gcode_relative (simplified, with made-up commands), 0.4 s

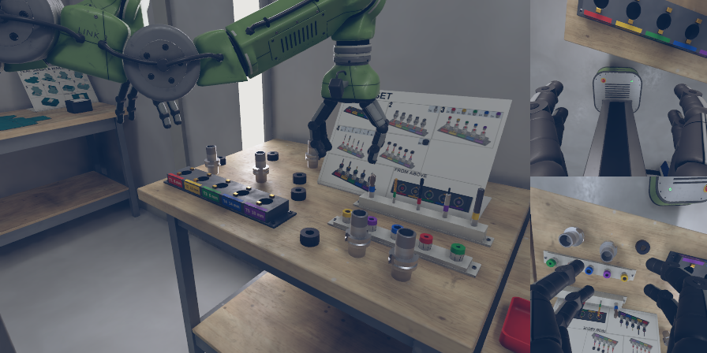R 372 -494 226, 3 1 -100, 0 100 1, 73, tips 18 -48 147, 18 40 147, -18 40 147, -18 -40 147. L 389 -4 244, 0 0 -100, 0 -100 0, 126, tips 18 74 147, 18 -74 147, -18 -74 147, -18 74 147. Base. Camera -230 -638 425, 82 43 -38, 45 -89 -4

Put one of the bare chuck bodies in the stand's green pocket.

T1 G91 G1 X79.2 Y46.1 Z-17.3 A-0.1 B-1.2 C0.0 S47.0
T1 M100 (thumb) 0.0 14.0 0.1
T1 M100 (index) 0.0 -6.6 0.1
T1 M100 (middle) 0.0 -6.6 0.1
T1 M100 (ring) 0.0 6.6 0.1
